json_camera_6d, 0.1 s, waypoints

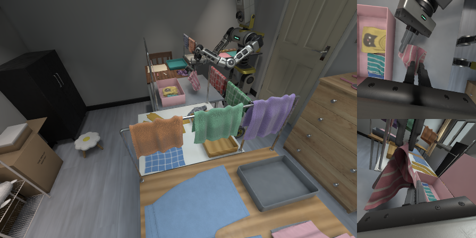R 111 -436 1503, -16 77 -62, -79 -47 -39, 2. L 164 -474 1436, -5 58 82, 99 -5 10, 10. Base. Camera 1583, -6 -77 -64
{"right": {"position": [0.111, -0.436, 1.503], "rotation": [0.588, -0.429, -0.686, -0.794, -0.471, -0.386], "gripper": 0.002}, "left": {"position": [0.164, -0.474, 1.436], "rotation": [-0.103, -0.816, 0.569, 0.993, -0.053, 0.104], "gripper": 0.010}, "base": [0.000, 0.000, 0.000]}

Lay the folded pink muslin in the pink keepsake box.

{"right": {"position": [0.112, -0.439, 1.506], "rotation": [0.566, -0.440, -0.697, -0.811, -0.448, -0.377], "gripper": 0.003}, "left": {"position": [0.164, -0.475, 1.436], "rotation": [-0.103, -0.816, 0.569, 0.993, -0.053, 0.104], "gripper": 0.007}, "base": [0.000, 0.000, 0.000]}
